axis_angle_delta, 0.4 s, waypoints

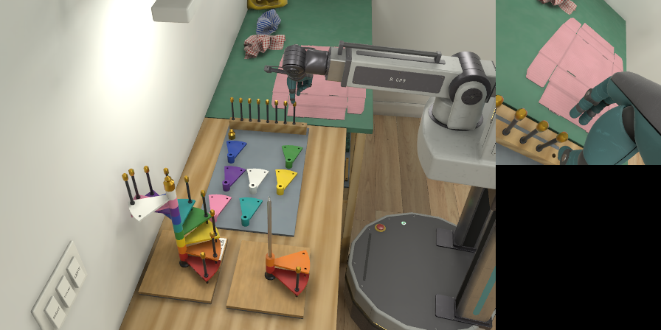R 567 -37 989, 1 3 -100, 0 -100 -3, 37, tips 15 22 122, 23 73 123, 7 73 123, -8 31 78, -18 32 70. Base. Camera 290 1380 1966, 23 -71 -67, -96 -27 -4

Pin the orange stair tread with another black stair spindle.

position: 0.0 0.0 -0.8; rotation: 0.04 1.00 -0.02 0.4; gripper: 2.7; thumb: 0.0 0.6 0.0; index: 0.0 -0.7 0.0; middle: -0.1 -0.5 0.0; ring: 0.0 0.0 0.0; little: 0.0 0.0 0.0
base: 0.0 0.0 0.0
